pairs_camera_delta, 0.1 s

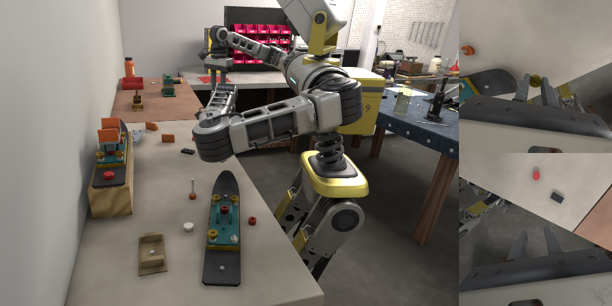R -48 -277 1302, -3 90 42, -82 -27 51, 34. L -20 12 1016, -4 90 42, 47 -36 81, 23. Base. Camera 514, 3 -91 -42

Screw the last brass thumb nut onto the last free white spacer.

R: position x=+0 y=+0 z=+0 | L: position x=-4 y=-2 z=-62 rotation rx=+0.6 ry=-19.3 rz=-9.5 grip=-23 | base forward=+0 left=+0 turn_left=+0.0
